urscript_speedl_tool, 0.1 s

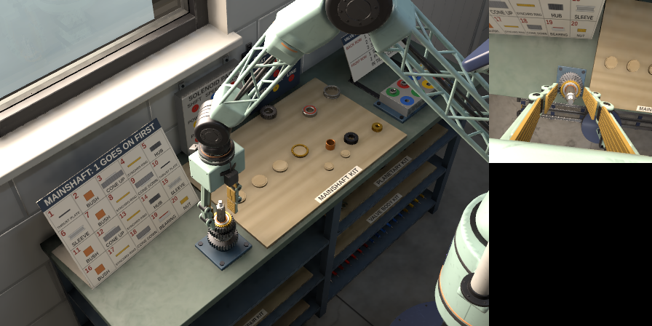R -91 1368 1075, 0 100 0, 73 0 68, 70. Camera 1531, -1 74 68, 100 2 0

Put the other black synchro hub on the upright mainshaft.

speedl(in_tool([0.003, 0.013, -0.207, 0.00, 0.00, 0.00]), a=5)
rq_move(154)
